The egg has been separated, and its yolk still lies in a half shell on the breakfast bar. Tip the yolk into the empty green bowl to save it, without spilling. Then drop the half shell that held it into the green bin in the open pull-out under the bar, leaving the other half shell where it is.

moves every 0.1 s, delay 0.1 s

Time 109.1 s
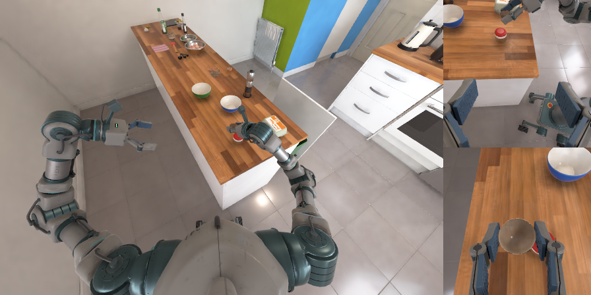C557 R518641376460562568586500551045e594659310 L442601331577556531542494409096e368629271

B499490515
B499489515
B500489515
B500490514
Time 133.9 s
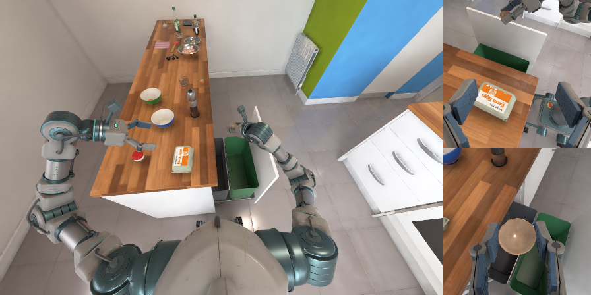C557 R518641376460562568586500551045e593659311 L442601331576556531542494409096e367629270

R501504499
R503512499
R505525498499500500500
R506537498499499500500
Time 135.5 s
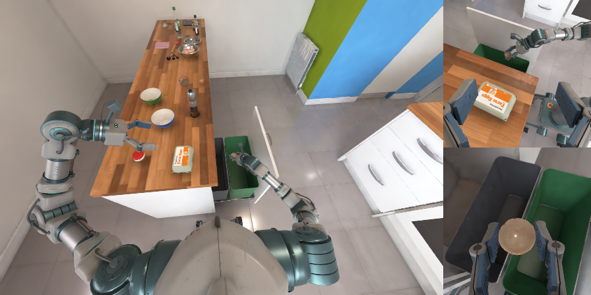C557 R525716375464570562589504546045e598681282 L442601331576556531542494409096e368629270

R509555500498504500500
R509554500498504500500
R510555500497504500500
R511554501498505500500
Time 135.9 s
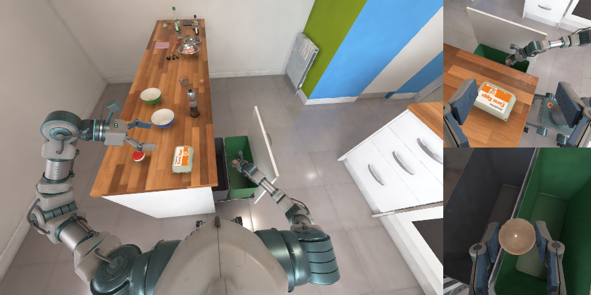C557 R529744375468572561591507540045e591687277 L442601331576556531542494409096e368629270

R511550501498505500500
R512545501498504500500
R511536502499504500500
R509527502499503499500
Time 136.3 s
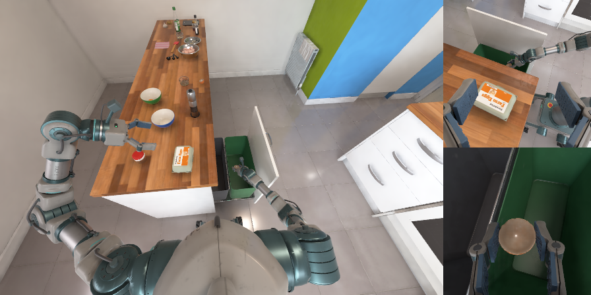C557 R534765376472574561594508534045e583690278 L442601331576556531542494409096e368629270

R506517501500502499500
R505509501500502500500
R503503500
R501499500
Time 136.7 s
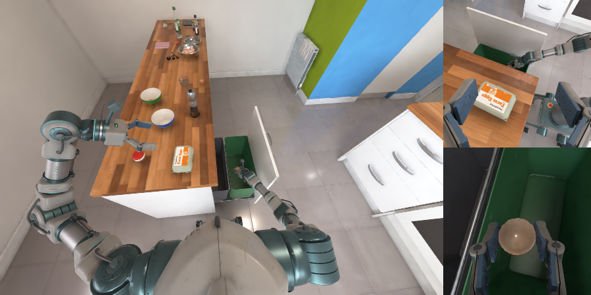C557 R536770376473574561594507532045e580690280 L442601331576556531542494409096e368629270

hold
hold
R501499499500500500530
hold
hold
R501498500
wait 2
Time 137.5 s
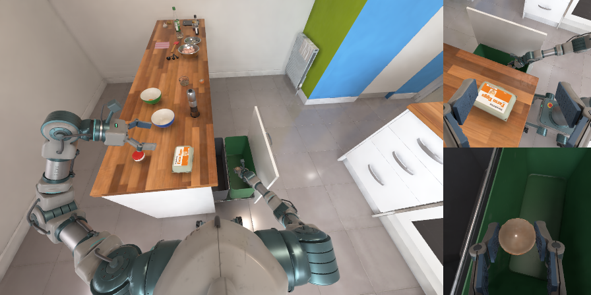C557 R536770376473574561594507532046e580690280 L442601331577556531542494409096e368629270

hold
hold
hold
hold
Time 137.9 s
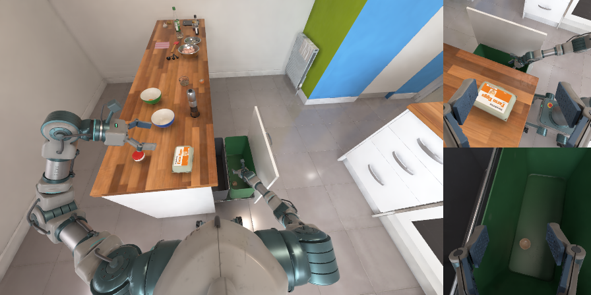C557 R536770376473574561594507532075e580690280 L442601331577556531542494409096e368629270

R500498499
R499494499e504498502
R498487499500499500500e507498501
R495477499501498500500e510498497
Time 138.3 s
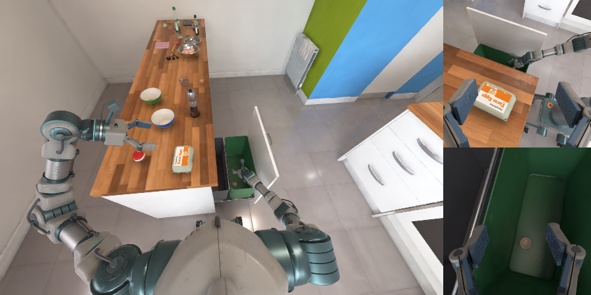C557 R536769376474575561594507532075e581690280 L442601331577556531542494409096e368629270

R492468497501497501500
R492461497502497500500
R491455498502496500500
R491453499502496501500
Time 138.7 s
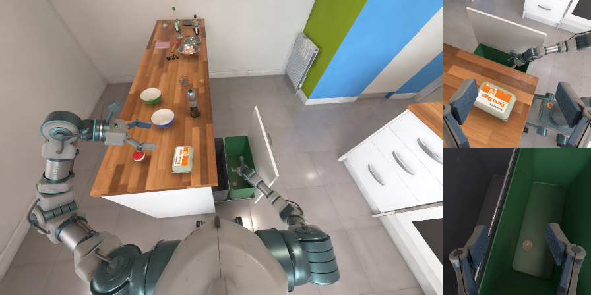C557 R532752376471573562593506537075e588689277 L442601331577556531542494409096e368629270

R491452499502496501500
R491452498502496501500
R492453499502496500500e513490508
R493455499502497500500
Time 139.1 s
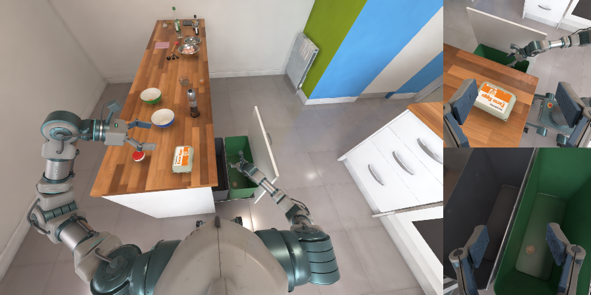C557 R528733375467571562591505542075e594686278 L442601331577556531542494409096e368629270

R494459499502497500500
R496467499
R497473500501498501500
R498481500
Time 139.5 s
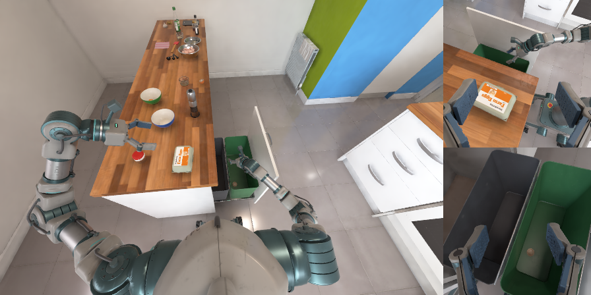C557 R526719375465570562589504545075e597683280 L442601331577556531542494409096e368629270

R500488500
R501494500
hold
hold
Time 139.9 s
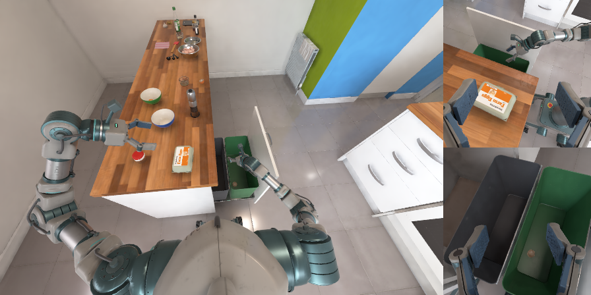C557 R525715375464569562589505546075e598682281 L442601331577556531542494409096e368629270

hold
hold
hold
hold
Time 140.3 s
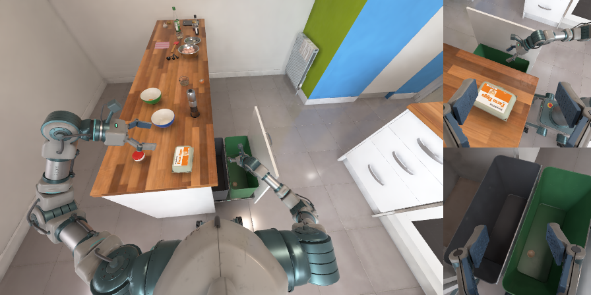C557 R525715375464569562589505546075e598682281 L442601331577556531542494409096e368629270

hold
hold
hold
hold
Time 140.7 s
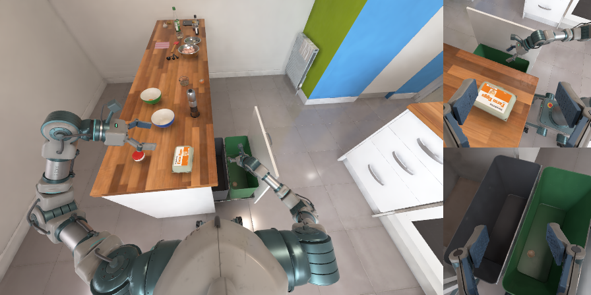C557 R525715375464569562589505546075e598682281 L442601331577556531542494409096e368629270

done
